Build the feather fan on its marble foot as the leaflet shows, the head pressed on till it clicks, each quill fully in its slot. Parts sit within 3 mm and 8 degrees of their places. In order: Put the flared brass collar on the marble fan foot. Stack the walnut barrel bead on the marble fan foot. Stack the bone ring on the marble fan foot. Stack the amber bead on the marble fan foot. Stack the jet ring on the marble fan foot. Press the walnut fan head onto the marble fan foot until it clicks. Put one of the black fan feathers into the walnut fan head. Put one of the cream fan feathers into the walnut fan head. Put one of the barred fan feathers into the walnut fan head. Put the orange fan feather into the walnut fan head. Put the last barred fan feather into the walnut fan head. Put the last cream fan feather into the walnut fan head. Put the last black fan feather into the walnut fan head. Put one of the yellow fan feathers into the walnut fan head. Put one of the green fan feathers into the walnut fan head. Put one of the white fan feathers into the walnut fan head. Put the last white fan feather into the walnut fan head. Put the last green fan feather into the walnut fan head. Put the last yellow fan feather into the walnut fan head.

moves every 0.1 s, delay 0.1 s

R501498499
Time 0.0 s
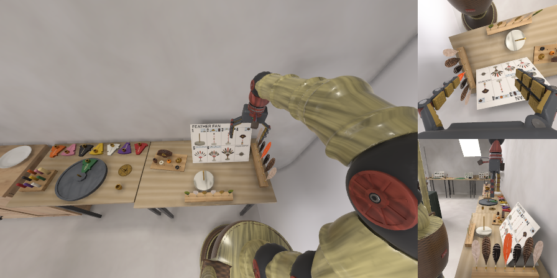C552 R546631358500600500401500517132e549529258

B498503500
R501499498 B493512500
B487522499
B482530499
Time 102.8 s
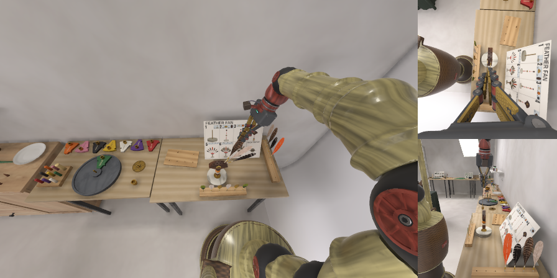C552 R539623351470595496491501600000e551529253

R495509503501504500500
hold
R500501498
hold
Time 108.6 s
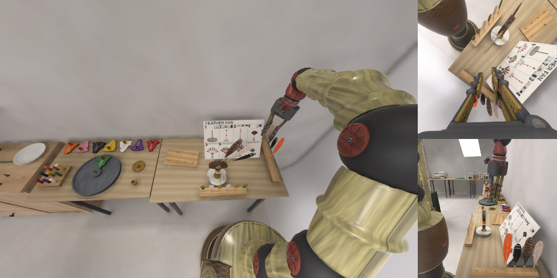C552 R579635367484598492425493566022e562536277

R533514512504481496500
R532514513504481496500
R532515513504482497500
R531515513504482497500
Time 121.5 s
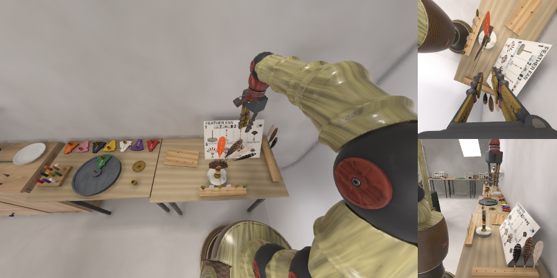C552 R549622368499600499445501583022e550532267

R544522525501481499500
R544522525501481499500
R544522525501481499500
R544522525501482499500
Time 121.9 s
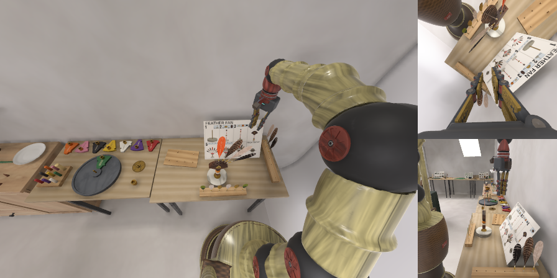C552 R567632379499600498424500565022e556537280

R544523525501482499500
R544523526502481499500
R543523526502481499500
R543522525501481499500
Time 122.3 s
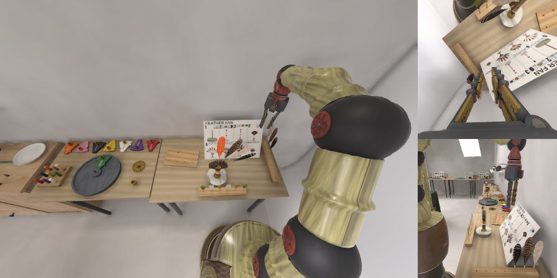C552 R585642390499600499409500542022e563544293

R543522525501481500500
R543523525501481500500
R541524524502482499500
R535523521502483499500
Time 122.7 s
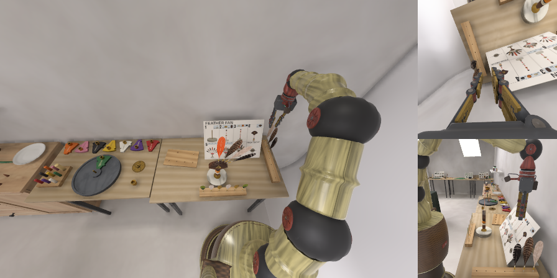C552 R602652400499600499401499516022e573555305

R527520516501486499500
R516516510501491499500
R508511504501495499500
R502505500
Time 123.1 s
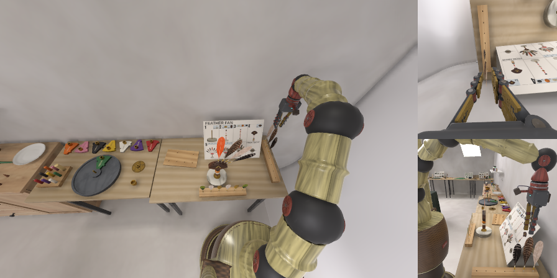C552 R612660406499600499400499499022e577562311

hold
hold
hold
hold
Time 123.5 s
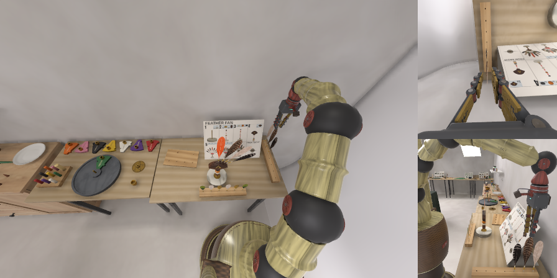C552 R613661406500600500400500497022e577562311

hold
R499498499
R498498500
hold
hold
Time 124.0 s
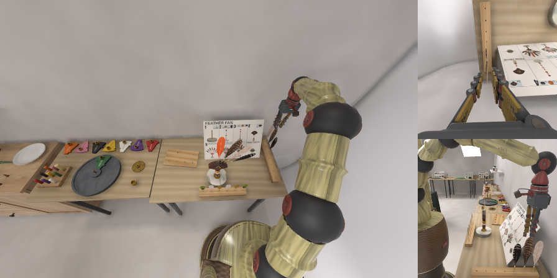C552 R612661407500600500400500498022e577562311

hold
hold
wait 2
R500507498
R500516498
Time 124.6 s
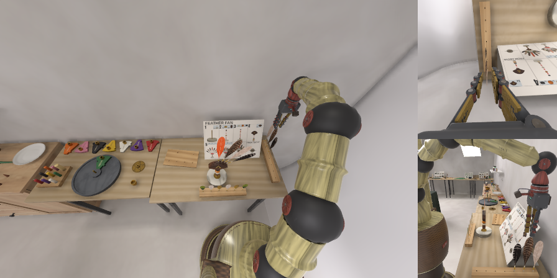C552 R612662407500600500400500498022e577563312

R500524498
R500526499
R500523499
R500517499
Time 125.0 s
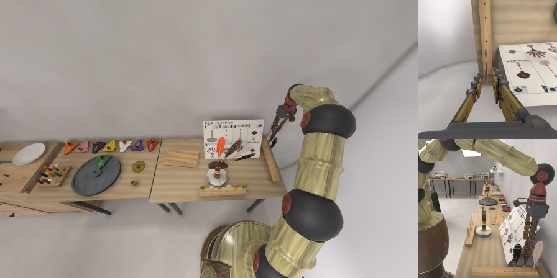C552 R612673407500600500400500498022e578566314

R500508498
hold
hold
R499498499
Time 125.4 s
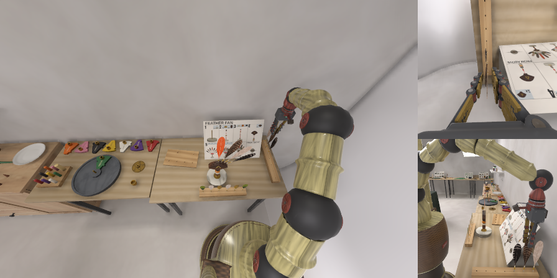C552 R613676406500600500400500498022e578567314

R499499499500500500478
hold
hold
R500498499
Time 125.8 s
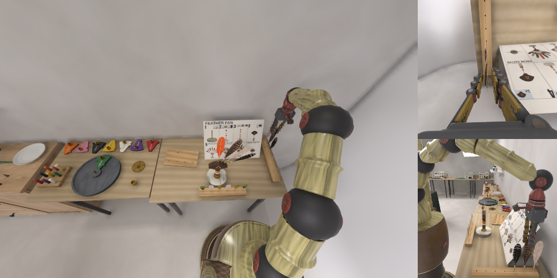C552 R612676407500600500400500498022e578567314

hold
hold
hold
hold
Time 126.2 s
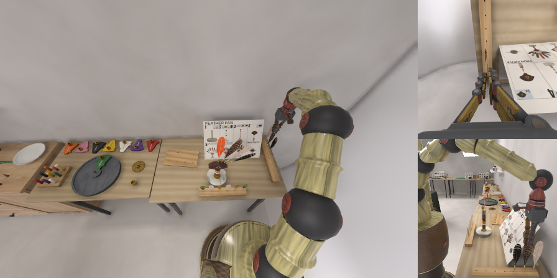C552 R613676407500600500400500498001e578567314

hold
hold
R500491499
R500484499
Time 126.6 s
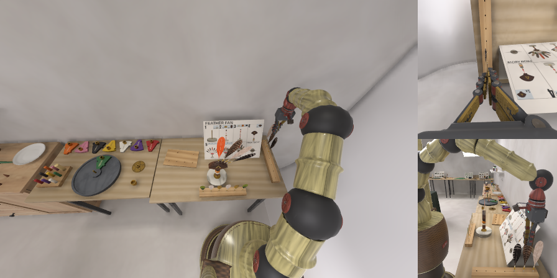C552 R613675407500600500400500498000e578567314

R500478498
R497476497
R486473494501505498500
R473472490501511496500
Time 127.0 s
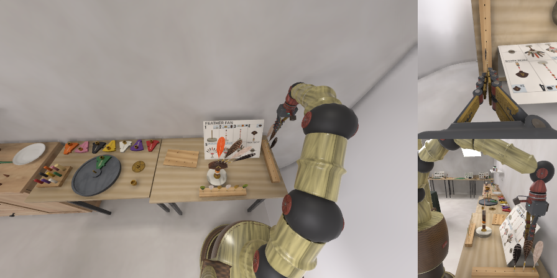C552 R610666406500600501400500500000e575562310

R463471481501515494500
R459471475500517493500
R457472473501517494500
R455476474501517496500
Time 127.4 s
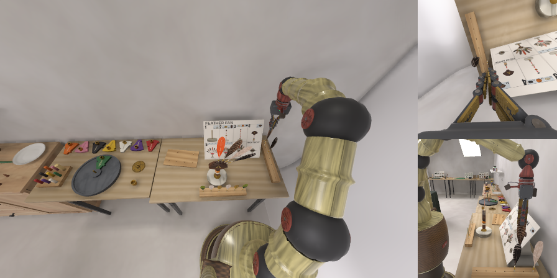C552 R595654397510599502403510523000e564549299

R453479476502517497500
R451481479503516498500
R450481480503516498500
R450482480503516499500
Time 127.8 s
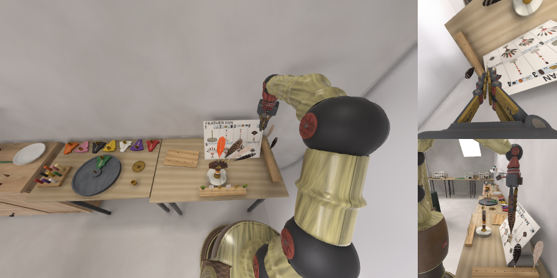C552 R574647389516599503412512546000e554541287

R450482480504516499500
R450482480504516500500
R450482480504516500500
R450482480504516500500
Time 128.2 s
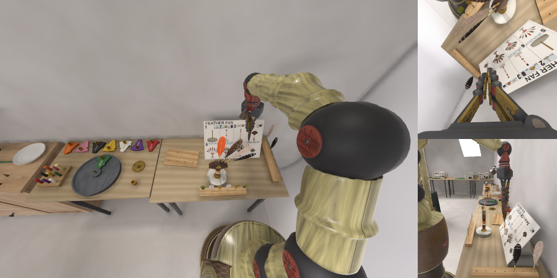C552 R553640381519598506426510566000e547537277

R450482480504516499500
R450482481504515500500
R450482481504515500500
R450482480503516500500
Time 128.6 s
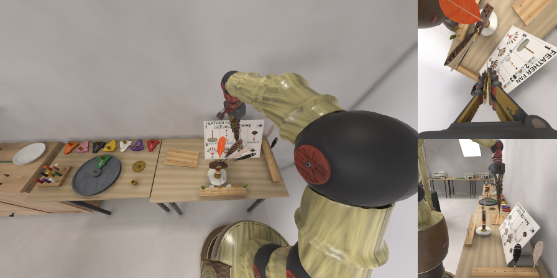C552 R532633373522597508443506582000e542534270

R450482479503516500500
R451482479503516500500
R451483478503517500500
R452484476503517500500
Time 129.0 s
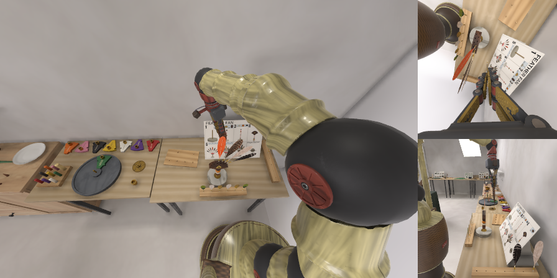C552 R511626365525596508464502593000e537533266

R455488472502517499500
R460491470502518498500
R471496473501516498500
R484501478500512498500
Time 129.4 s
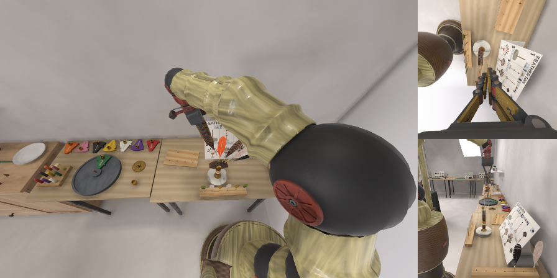C552 R494622353530595505488499599000e532534265

R496506487499507499500
R502509494
R503506498
hold
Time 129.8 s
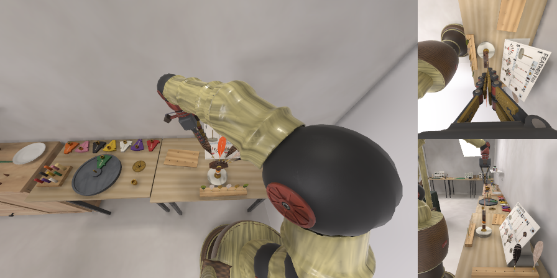C552 R493626350531595502494500600000e531534265

hold
hold
hold
R502498499
R503498499500501500500
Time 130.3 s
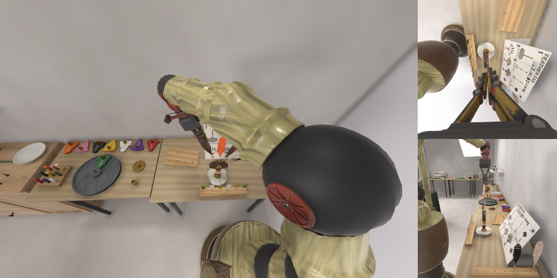C552 R493626350531595502494500600000e531534265

hold
hold
hold
hold
hold
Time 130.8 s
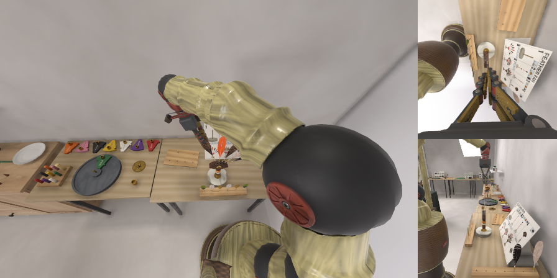C552 R493625350531595502494500600000e531534265

hold
R502500498500500501500
R502502498
R503503499500499501500
R503504499
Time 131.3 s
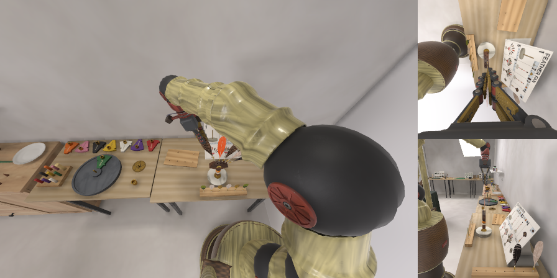C552 R494627350530595501494500600000e531534265

R503504499
R503504498
R502502498
hold
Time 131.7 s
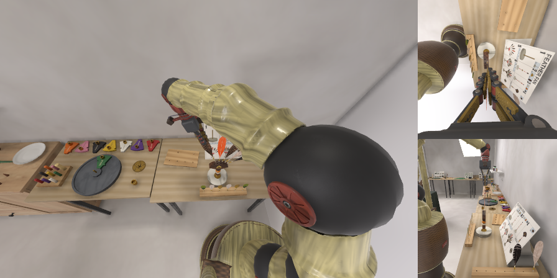C552 R494629350530595501494500600000e531534265

hold
R503504499
R505510499
R505512499
R504507499
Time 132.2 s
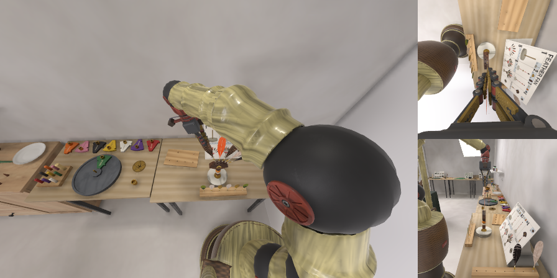C552 R495632350530595501494501600000e531535266

R503503498
R502500498500500500510
R501498498500500500508
hold
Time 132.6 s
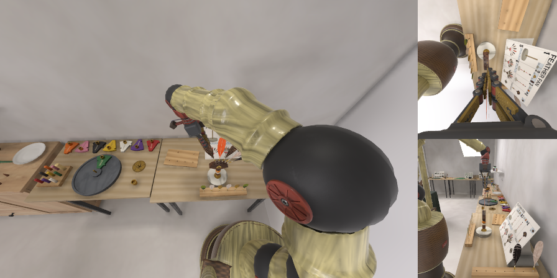C552 R496634350530595501494501600000e531535266

hold
hold
hold
hold
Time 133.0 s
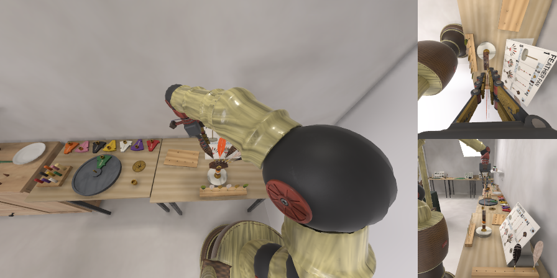C552 R496634350530595501494501600014e531535266

hold
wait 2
R498490499
R495480499
R492471498
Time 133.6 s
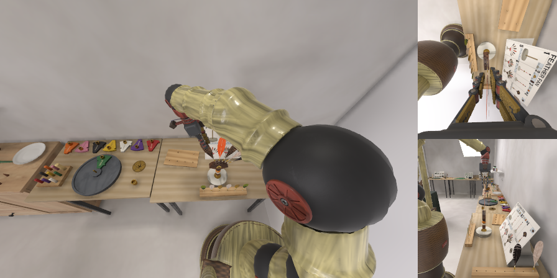C552 R495632350530595501494501600014e531534265

R493469498500500500508
R498473501499498500500
R506478506499495501500
R518484513498491502500
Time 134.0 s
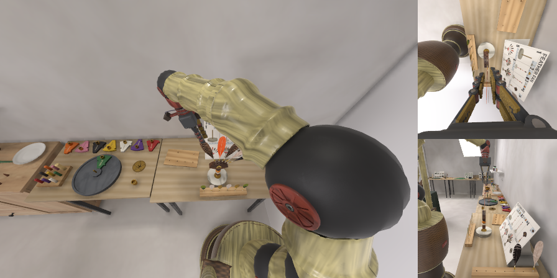C552 R493620351530595502491501600016e532533265

R528488519497487502500
R537496525497485502500
R542504529498484502500
R545511529498484502500
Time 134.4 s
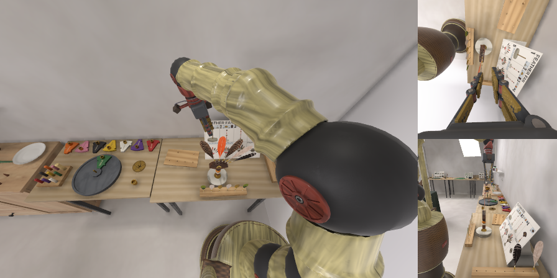C552 R505618360526596503473504596022e536533267

R546514527498484503500
R547516525498484502500
R547517524499484502500
R547518523499484502500
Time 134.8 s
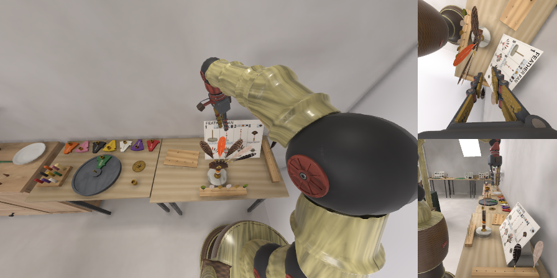C552 R524624372521598504451507587022e541534271

R547518523499484502500
R547518524499484502500
R547518524499484502500
R547518524498484502500
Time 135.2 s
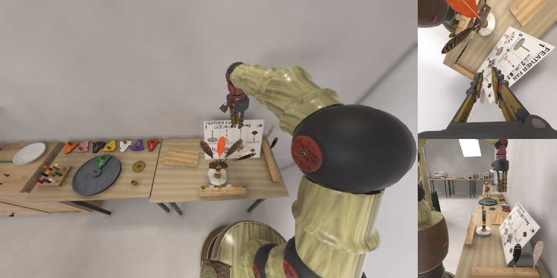C552 R543632382516599506432507573022e546537278

R547518523498484502500
R547519524499484502500
R547518523499485502500
R547518523499485502500
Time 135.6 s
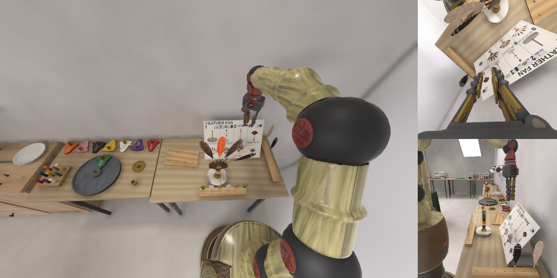C552 R563641393511599506417506555022e553542289

R547518524499484501500
R547518524499484501500
R547518524498485502500
R547519523498485502500
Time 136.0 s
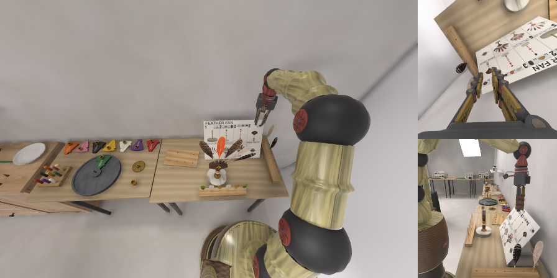C552 R582649403507600504406505535022e562551302

R547520523499484502500
R546520523499484502500
R544520522499484502500
R538519519499486501500
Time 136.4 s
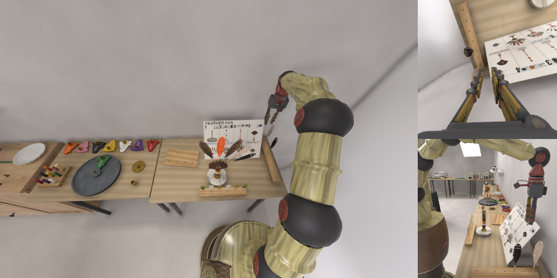C552 R601658413502600502401501513022e573564315

R530518514499489501500
R518514508500493500500
R509511503500496500500
hold
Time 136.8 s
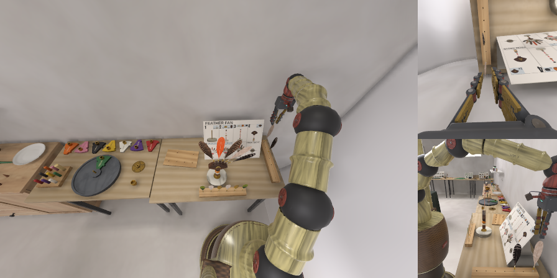C552 R612666418499600500400499498022e578573320

R499501499
hold
hold
hold
